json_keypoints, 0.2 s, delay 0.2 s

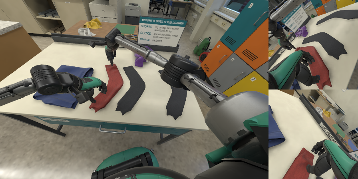R 723 -45 844, -1 0 -100, 99 12 -1, 48, tips 15 15 124, 21 78 125, 4 78 125, -13 79 122, -27 81 109. L 444 49 846, 0 -1 -100, -66 75 0, 48, tips 16 -15 124, 21 -79 125, 4 -78 125, -13 -79 121, -28 -81 109. Base. Head -17 41. Camera 163 -25 1225, 58 -22 -79, -29 -96 6
{"right": {"points": [724.2, -45.0, 963.8, 689.5, -49.2, 844.1, 757.0, -40.8, 843.5], "thumb": [15.4, 15.1, 123.9], "index": [20.9, 78.0, 125.4], "middle": [4.0, 78.3, 125.1], "ring": [-12.9, 78.5, 121.9], "little": [-27.2, 80.5, 109.4]}, "left": {"points": [444.6, 49.8, 965.7, 421.8, 74.4, 845.6, 466.9, 23.6, 845.9], "thumb": [15.6, -15.4, 124.3], "index": [20.8, -78.7, 125.0], "middle": [4.4, -78.1, 124.9], "ring": [-12.6, -78.6, 121.3], "little": [-27.6, -80.8, 109.1]}, "base": [0.0, 0.0, 0.000], "head": [-0.300, 0.720]}

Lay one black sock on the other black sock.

{"right": {"points": [719.6, -52.5, 965.4, 687.6, -56.4, 845.6, 749.7, -48.7, 845.1], "thumb": [15.4, 19.1, 123.9], "index": [20.9, 75.0, 125.4], "middle": [4.1, 76.8, 125.1], "ring": [-12.9, 75.5, 121.9], "little": [-27.2, 78.0, 109.4]}, "left": {"points": [441.9, 41.5, 967.7, 420.8, 64.3, 847.6, 462.6, 17.2, 847.8], "thumb": [15.1, -19.4, 123.9], "index": [20.8, -76.7, 125.0], "middle": [4.4, -77.2, 124.8], "ring": [-12.6, -75.6, 121.3], "little": [-27.6, -77.7, 109.1]}, "base": [0.0, -0.1, 0.000]}
